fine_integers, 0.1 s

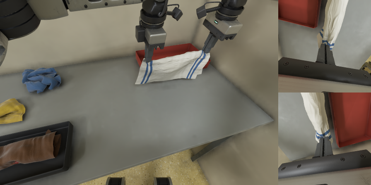R 562 -270 174, 12 3 -99, 96 25 13, 2. L 500 -33 174, 13 3 -99, -96 -25 -13, 2. Base. Head 0 49. Camera 119 0 417, 66 0 -75, 0 -100 0
56225,-26952,17364,18676,24214,1519,209,49968,-3296,17434,-24062,18500,-1221,221,0,0,0,-10,8497

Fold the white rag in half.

55113,-26921,16319,18508,23995,2103,28,48809,-3113,16363,-23814,18300,-1593,82,-1,1,2,-11,8526
